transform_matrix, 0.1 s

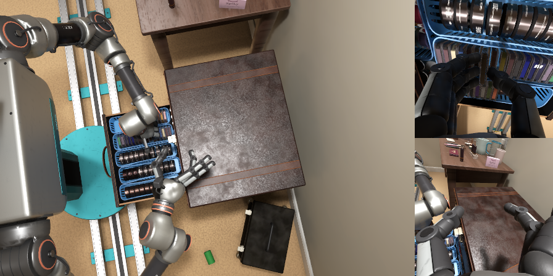R 434 -69 473, 40 89 -22, 89 -33 30, 64, tips 0 -42 145, 23 102 129, 0 40 147, -23 102 130. L 308 82 85, 8 0 -100, -100 -4 -8, 8, tips 0 13 144, 23 -13 146, 0 -13 146, -23 -13 146. Camera 498 -197 1504, 3 15 -99, 98 -19 0
right matrix: -0.197 0.895 0.401 0.434 0.319 -0.328 0.889 -0.069 0.927 0.303 -0.221 0.473; gripper: 0.064; thumb: 0.000 -0.042 0.145; index: 0.023 0.102 0.129; middle: 0.000 0.040 0.147; ring: -0.023 0.102 0.130
left matrix: 0.041 -0.996 0.078 0.308 -0.999 -0.041 0.001 0.082 0.002 -0.078 -0.997 0.085; gripper: 0.008; thumb: 0.000 0.013 0.144; index: 0.023 -0.013 0.146; middle: 0.000 -0.013 0.146; ring: -0.023 -0.013 0.146

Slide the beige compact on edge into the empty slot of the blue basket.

left matrix: 0.041 -0.996 0.079 0.308 -0.999 -0.041 0.000 0.082 0.003 -0.078 -0.997 0.079; gripper: 0.000; thumb: 0.000 0.004 0.140; index: 0.023 -0.008 0.145; middle: 0.000 -0.008 0.145; ring: -0.023 -0.008 0.145
